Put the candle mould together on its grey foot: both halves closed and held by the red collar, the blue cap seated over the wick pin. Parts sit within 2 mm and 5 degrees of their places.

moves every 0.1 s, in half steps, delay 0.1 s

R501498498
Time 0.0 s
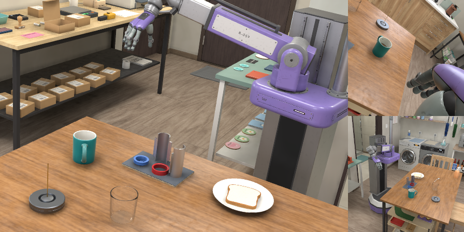C523 R482637739500600500437500422093t515490622i521603619m504605623r487605619l472601598e520592755

B501497500
B502490500
B504479500
B507468500
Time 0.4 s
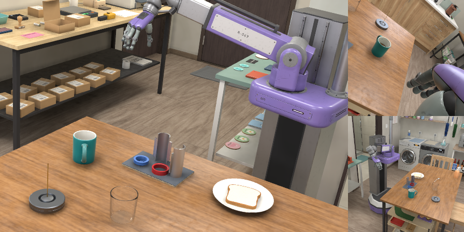C523 R480636740500600500437500422093t515490622i521603619m504605623r487605619l472601598e518592755

B509458500
R497502501 B511450499
B512443499
B513438500
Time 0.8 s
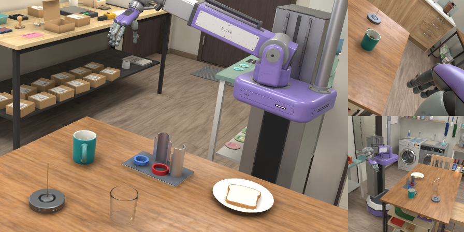C523 R464637749500600500437500422093t515490622i521603619m504605623r487605619l472601598e504592763

B514433500
B515431499
B515431499
B514433500
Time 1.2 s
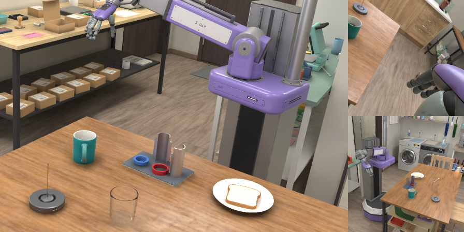C523 R438637762500600500437500423093t515490622i521603619m504605623r487605619l472601598e479592776

B514436500
B513441500
B511447499
B509456499
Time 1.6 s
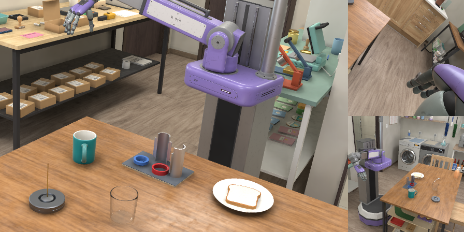C523 R415637774500600500437500423093t515490622i521603619m504605623r487605619l472602598e455592788

B507465500
B505476500
B503487500
hold
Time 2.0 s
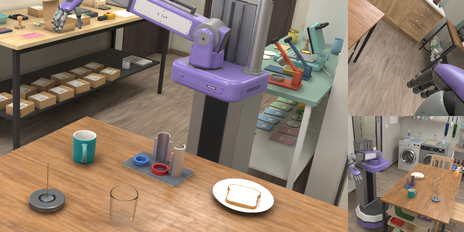C523 R403637781500600500437500423093t515490622i521603619m504605623r487605619l472602598e442592795

hold
hold
hold
hold
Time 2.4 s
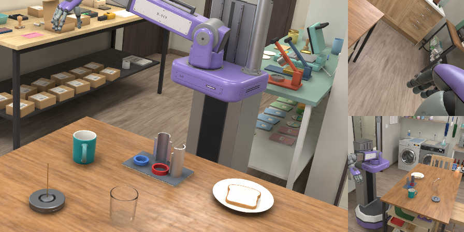C523 R403637781500600500437500423093t515490622i521603619m504605623r487605619l472602598e440592796

Ri499500500m500494501r500499500
Ri497500500m500474499r500482503l500494503
Ri496500500m501447484r501452496l501474507
Ri496500500m502443468r502439475l507445495
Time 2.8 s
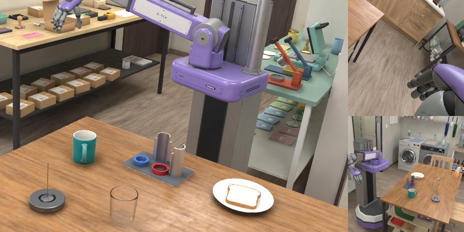C523 R403637781500600500437500423090t515490622i519603619m504586623r487593622l472597601e440592796

Rm502462467r503450462l509442475
Rr503474464l507463469
Ri499500500m501495491r501491481l504487480
Rr501499494l502497493
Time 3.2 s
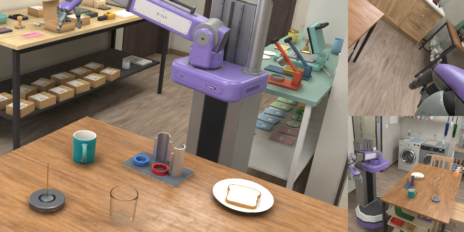C523 R403637781500600500437500423065t515490622i516603619m506537589r491532583l480535579e440592796

R501498496t500502500i500499500r500500497l502498494
R502500484500502500500t500505500i500496501
R500502466500504500500t500508500i500493502r500499498
R498504435501512503500t500510500i500491503
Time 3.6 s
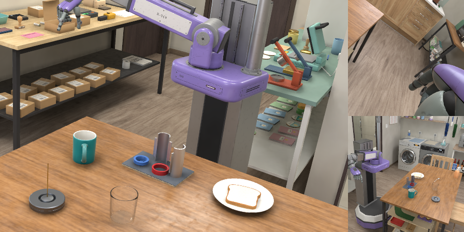C523 R403637779500600500436500423059t515494622i516600619m507536587r491532579l481532571e441592795

R497506408503522503500t500511500
R500508381505534504500t500505500i500494501
R501510367505540504500t500504500
R506512358506544506500t500503500
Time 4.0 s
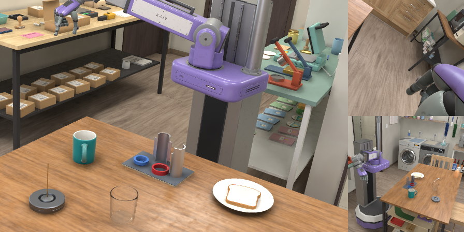C523 R402638761499600502425501434044t515504622i516591622m507536587r491531578l481532571e444594780

R509512357506544506500i500499500
R515512357506544506500i500498501
R518514356505544504500
R525514360505544504500
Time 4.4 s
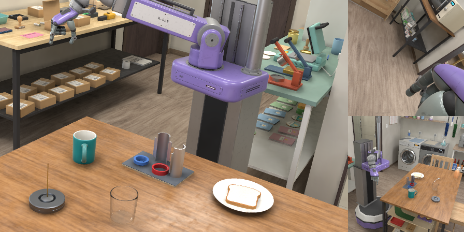C523 R404641735497600508409501459041t515507622i516589622m507536587r491531578l481532571e452596751

R530514362506544502500
R537512367508542503500
R544514371506542502500
R552514378506540502500
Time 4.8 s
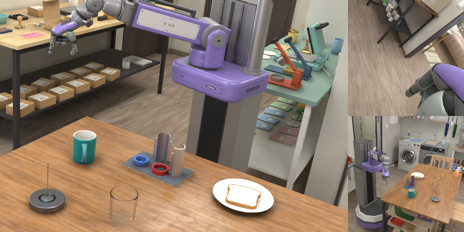C523 R410644709499599513401501486040t515507622i516588622m507536587r491531578l481532571e459598723

R558514387506540500500
R563514395506538500500
R569514404505538498500
R576514413505538498500
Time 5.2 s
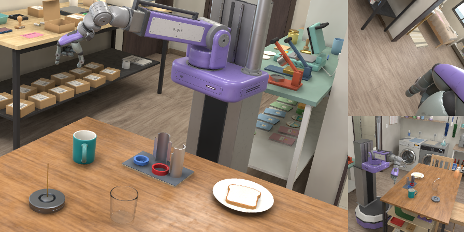C523 R421647688501599517401499512040t515507622i516588622m507536587r491531578l481532571e467601697

R584514420505536498500
R589514430505528498500
R596514439503520497500
R606514447
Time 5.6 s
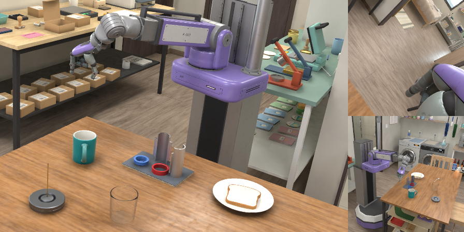C523 R437649673505598520405499533040t515507622i516588622m507536587r491531578l481532571e477603678

R618514449
R628514452
R632516452
R631520454
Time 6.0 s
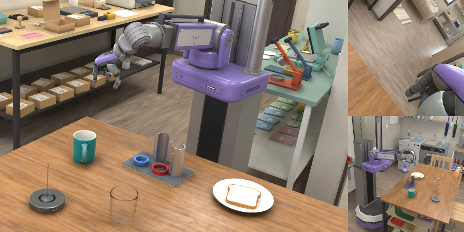C523 R460652663506598520407498535040t515507622i516588622m507536587r491531578l481532571e494606669

R630524453
R630532453
R627540454
R623550455499502496500
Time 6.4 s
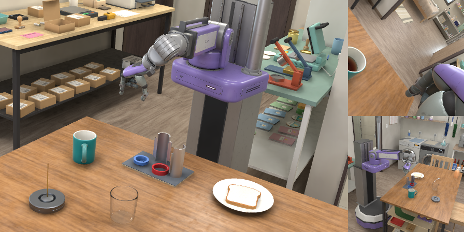C523 R484657654506598520407498535040t515507622i516588622m507536587r491531578l481532571e515609662

R617560459
R603566463
R585568471
R558556480
